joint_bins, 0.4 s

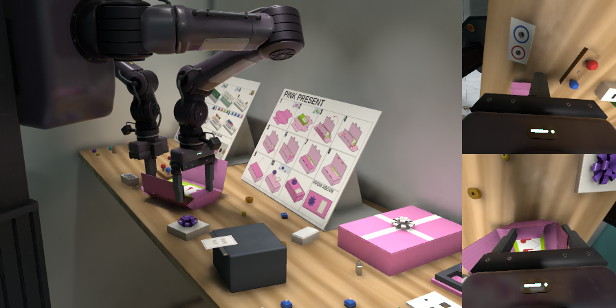R joints 89 39 -117 120 -66 -15 86, 348 -138 825, 1 0 -100, -99 14 -1, 95. L joints 92 24 -125 100 -53 -2 68, 424 86 796, -1 -6 -100, 99 -11 0, 0. Torso joints 739. Base. Camera -580 -913 1265, 78 56 -27, 57 -82 -2

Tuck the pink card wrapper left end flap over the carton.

129 128 128 129 127 128 129 220 129 135 129 133 141 132 125 0 127 128 128 128
